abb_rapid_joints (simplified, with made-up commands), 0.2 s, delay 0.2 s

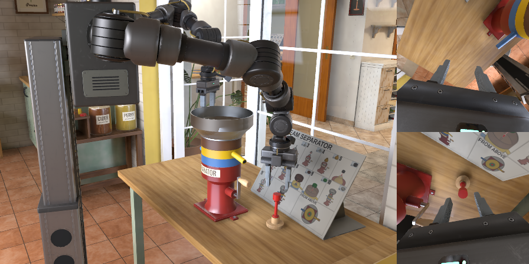R joints 82 7 -124 64 -55 7 100, 582 -139 156, 0 0 -100, 78 -62 0, 52. L joints 106 37 -121 119 -66 1 122, 454 269 331, -1 0 -100, -72 -69 0, 60. Torso joints 915. Base. Camera 28 -1229 678, 24 93 -28, 97 -25 0
T_ROB_R: MoveAbsJ [82.0,6.8,-124.0,64.2,-55.0,6.9,100.4], v10, fine, tool0;
T_ROB_R: g_MoveTo 52.0;
T_ROB_L: MoveAbsJ [106.1,37.3,-121.0,119.1,-65.7,1.5,122.4], v10, fine, tool0;
T_ROB_L: g_MoveTo 59.6;
Set_torso [915.1];
Set_base [0.0,0.0,0.0];

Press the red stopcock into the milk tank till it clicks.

T_ROB_R: MoveAbsJ [76.9,4.8,-125.3,56.8,-52.0,7.4,97.1], v150, fine, tool0;
T_ROB_L: MoveAbsJ [106.1,37.3,-121.0,119.2,-65.7,1.5,122.5], v10, fine, tool0;
